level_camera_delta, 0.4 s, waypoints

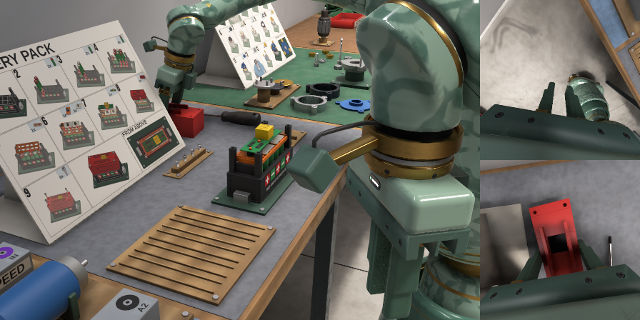R -170 429 1181, -25 97 8, 31 0 95, 66. L 124 291 360, 0 100 0, -19 0 98, 21. Base. Camera 467, 0 42 91, 100 0 0

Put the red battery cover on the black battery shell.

R531459485500500500490 L500500500 B500500500
